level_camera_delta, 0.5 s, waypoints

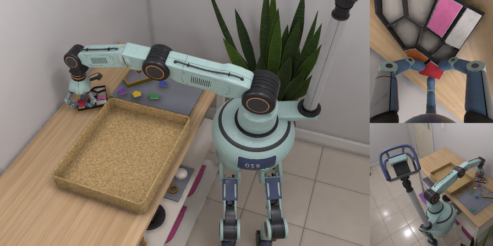R -488 1223 1359, -12 99 2, 7 3 -100, 32, tips 0 -23 132, 21 12 132, -22 12 132. Base. Camera 1241, -3 71 71, 100 4 0

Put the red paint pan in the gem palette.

R500500500500500500507t500497500i502501500m497501500 B500500500
